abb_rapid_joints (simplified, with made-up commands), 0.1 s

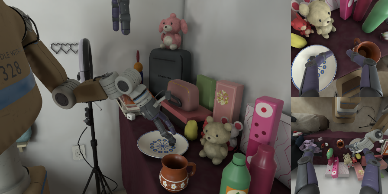R joints 156 -4 -122 79 -73 70 75, 336 -86 482, 0 0 -100, 0 100 0, 126, tips 0 -74 146, 0 74 147. L joints 28 -5 -34 89 -10 -76 115, 515 24 128, 58 -24 -78, -37 -93 1, 37, tips 0 27 146, 0 -26 146. Torso joints 601. Camera 267 -577 496, 23 91 -34, 97 -25 0
T_ROB_R: MoveAbsJ [155.7,-4.5,-121.7,78.9,-72.6,70.5,74.8], v10, fine, tool0;
T_ROB_R: g_MoveTo 126.1;
T_ROB_R: Set_thumb [0.0,-74.4,146.1];
T_ROB_R: Set_index [0.0,73.6,146.7];
T_ROB_L: MoveAbsJ [27.6,-4.7,-33.8,88.6,-10.0,-75.8,115.3], v10, fine, tool0;
T_ROB_L: g_MoveTo 36.8;
T_ROB_L: Set_thumb [0.0,27.0,145.9];
T_ROB_L: Set_index [0.0,-26.4,146.3];
Set_torso [600.7];

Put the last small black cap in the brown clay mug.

T_ROB_L: MoveAbsJ [27.3,-3.5,-26.8,87.6,-11.3,-76.7,112.7], v300, fine, tool0;
T_ROB_L: Set_thumb [0.0,27.1,145.9];
T_ROB_L: Set_index [0.0,-26.5,146.1];
